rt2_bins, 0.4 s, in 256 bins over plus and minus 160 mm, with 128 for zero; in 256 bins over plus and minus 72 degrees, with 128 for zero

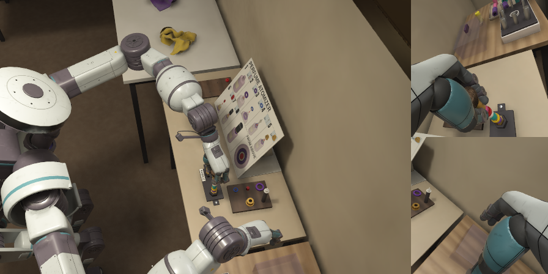R 619 -597 296, 0 0 -100, 100 0 0, 119, tips 21 -14 152, 30 130 154, 6 130 155. L 671 -264 136, 0 0 -100, -21 98 0, 6, tips 23 -43 153, 34 -70 154, 9 -69 154. Camera 306 -910 1409, 26 53 -81, 91 -41 3

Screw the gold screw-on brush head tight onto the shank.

0 128 128 128 128 128 128 0 128 128 128 128 128 128 128 128 128 129 128 128 128 127 69 255 127 129 128 128 129 128 128 128 128
